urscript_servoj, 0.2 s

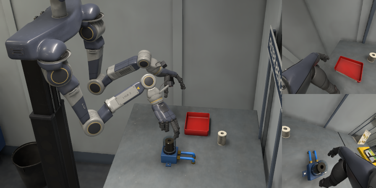R joints -35 24 0 88 -36 -99 65, 485 -59 1007, 0 0 -100, 76 -65 0, 84, tips 15 -3 124, 24 94 126, 6 97 125, -10 40 67, -22 39 60. L joints -8 3 5 115 -19 -81 58, 471 233 1036, 28 -22 -93, -62 -78 0, 96, tips 15 12 123, 24 -105 124, 6 -106 125, -10 -40 66, -22 -39 60. Torso joints 746. Base. Camera 700 -1375 2014, -21 83 -52, 98 21 -5
servoj([-0.6120, 0.4162, 0.0074, 1.5407, -0.6344, -1.7304, 1.1392]) # right
rq_move(32) # right
set_thumb([0.015, -0.003, 0.124]) # right
set_index([0.024, 0.094, 0.126]) # right
set_middle([0.006, 0.097, 0.125]) # right
set_ring([-0.010, 0.040, 0.067]) # right
set_little([-0.022, 0.039, 0.060]) # right
servoj([-0.1334, 0.0501, 0.0909, 2.0150, -0.3322, -1.4060, 1.0041]) # left
rq_move(0) # left
set_thumb([0.015, 0.012, 0.123]) # left
set_index([0.024, -0.105, 0.124]) # left
set_middle([0.006, -0.106, 0.125]) # left
set_ring([-0.010, -0.040, 0.066]) # left
set_little([-0.022, -0.039, 0.060]) # left
set_torso([0.746])
set_base([0.000, 0.000, 0.0000])

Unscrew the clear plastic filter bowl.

servoj([-0.6387, 0.4430, 0.0269, 1.4189, -0.6666, -1.7497, 1.3239]) # right
rq_move(47) # right
set_thumb([0.015, 0.000, 0.124]) # right
set_index([0.024, 0.091, 0.125]) # right
set_middle([0.007, 0.095, 0.125]) # right
set_little([-0.021, 0.039, 0.060]) # right
set_index([0.023, -0.106, 0.124]) # left
set_little([-0.022, -0.039, 0.059]) # left
set_base([0.000, 0.000, -0.0002])
